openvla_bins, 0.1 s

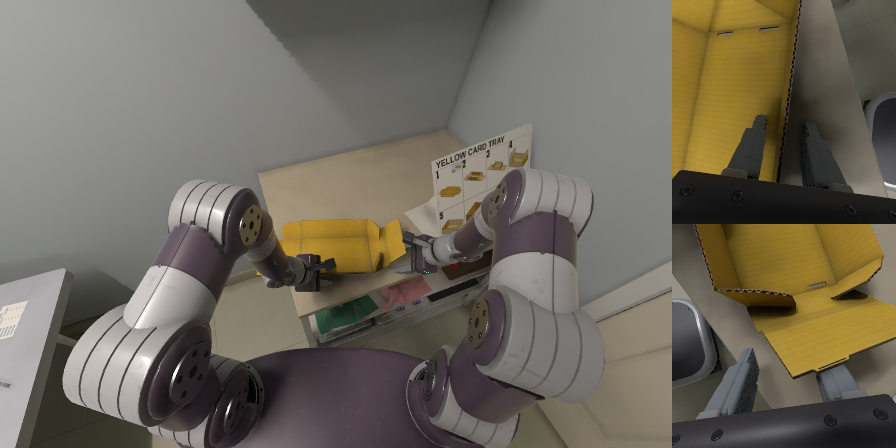R 190 107 788, -46 26 85, 12 -93 35, 56. L -28 149 778, 47 21 86, 0 97 -24, 36. Base. Camera 737, 0 -62 -79

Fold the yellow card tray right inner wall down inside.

129 137 117 132 138 136 255 121 128 115 128 128 128 99 128 128 128
